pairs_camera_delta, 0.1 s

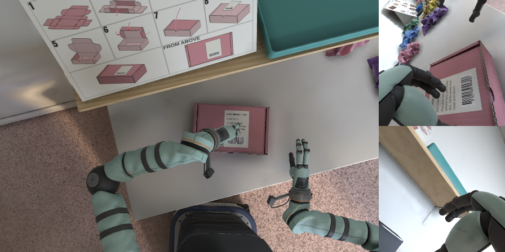R 313 69 1059, 0 -85 52, 7 -52 -85, 70, tips 13 -3 105, 18 80 105, 3 80 105. L 102 33 1068, -1 10 100, -87 50 -5, 56, tips 13 -6 104, 18 -74 105, 3 -74 106. Base. Camera 1184, 0 -9 -100

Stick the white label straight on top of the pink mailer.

R: position x=+0 y=+0 z=+0 rotation rx=-0.1 ry=+0.0 rz=+0.0 thumb thumb_x=+0 thumb_y=+0 thumb_z=+0 index index_x=+0 index_y=+0 index_z=+0 middle middle_x=+0 middle_y=+0 middle_z=+0 | L: position x=-49 y=-1 z=-15 rotation rx=-0.3 ry=-0.2 rz=+0.0 grip=+14 thumb thumb_x=+0 thumb_y=+8 thumb_z=+0 index index_x=-1 index_y=-7 index_z=+0 middle middle_x=+0 middle_y=-6 middle_z=-1
